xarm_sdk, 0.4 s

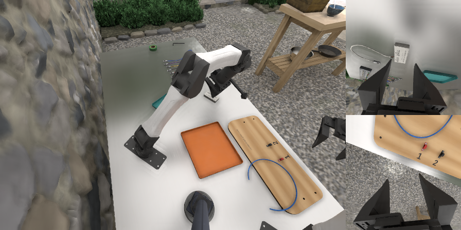R 400 -295 116, -6 4 -100, 5 100 3, 75. L 506 170 63, 13 41 -90, -97 23 -3, 57. Camera -99 42 637, 50 34 -80, 56 -83 0
right.set_servo_cartesian([399.7, -294.7, 115.8, 178.1, -3.4, 177.3])
right.set_gripper_position(850)
left.set_servo_cartesian([505.6, 170.3, 63.2, -178.0, 25.5, -102.2])
left.set_gripper_position(646)

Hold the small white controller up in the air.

left.set_servo_cartesian([514.3, 160.4, 58.5, -173.6, 27.2, -95.4])
